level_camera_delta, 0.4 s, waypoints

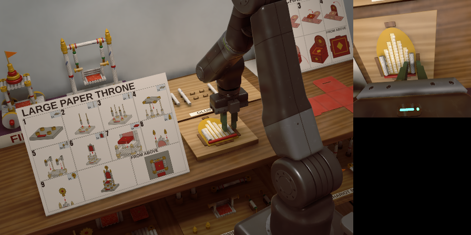R 106 806 1109, 0 100 0, 94 0 34, 22. Base. Camera 1628, -4 56 82, 100 8 0

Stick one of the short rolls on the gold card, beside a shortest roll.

R495470538500500500500 B500500500
